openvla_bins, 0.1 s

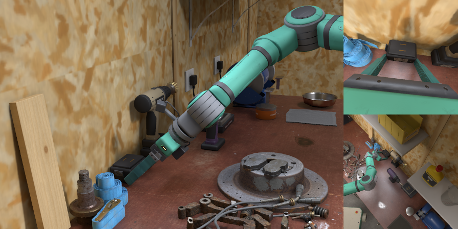R -88 157 1086, -63 62 47, 40 -27 88, 99. Camera 1375, -3 -96 -28

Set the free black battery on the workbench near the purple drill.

129 128 128 129 128 127 178
